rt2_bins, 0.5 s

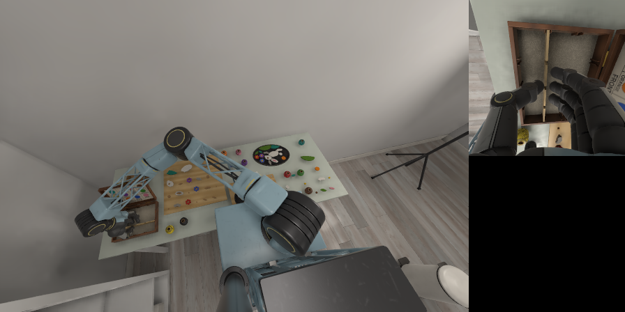R 268 717 52, 12 1 -99, 99 3 12, 9, tips 0 -18 175, 30 15 177, 0 15 177, -30 15 177. Base. Head -12 57. Camera 8 190 984, 53 -11 -84, -20 -98 0

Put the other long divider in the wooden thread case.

0 161 139 205 127 130 128 234 128 127 128 128 128 129 128 129 129 128 130 129 128 128 128 128 128
